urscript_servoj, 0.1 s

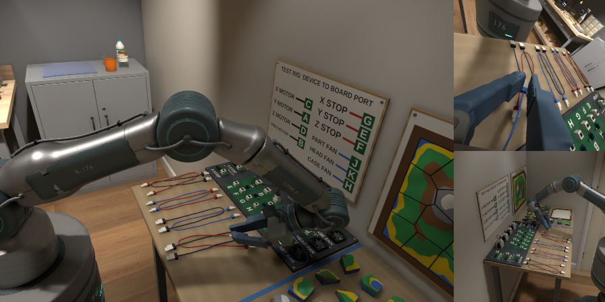R joints -1 61 68 17 107 0, 524 78 61, -81 28 -52, 18 96 23, 9. Torso joints 159. Base. Camera 431 -500 628, 9 87 -49, 100 -8 5
servoj([-0.0143, 1.0646, 1.1861, 0.3049, 1.8720, 0.0039])
rq_move(229)
set_torso([0.159])
set_base([0.000, 0.000, 0.0000])

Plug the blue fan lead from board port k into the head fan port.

servoj([-0.0326, 0.9714, 1.2099, 0.2707, 1.7501, -0.0793])
rq_move(255)
set_base([0.000, 0.000, -0.0002])
